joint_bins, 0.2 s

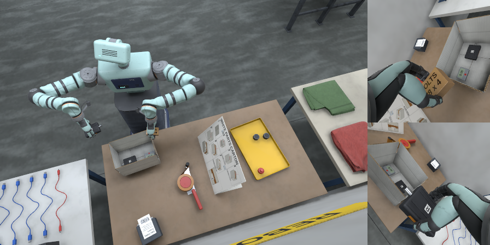R joints 87 81 -48 125 126 -102 76, 421 -202 351, -16 -6 -98, 91 37 -17, 56, tips 13 6 105, 18 74 105, 3 75 105. L joints 107 70 -74 117 121 -100 94, 457 151 329, -22 7 -97, -96 12 23, 38, tips 13 -12 104, 17 -63 105, 4 -63 105. Torso joints 236. Base. Camera 965 312 1480, -43 2 -90, 8 100 -2

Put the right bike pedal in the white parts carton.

128 128 128 128 128 128 128 131 128 128 128 128 128 128 128 128 128 138 101 111 107 128 118 160 75 128 128 128 128 128 128 128 128 128 128 128 128 128
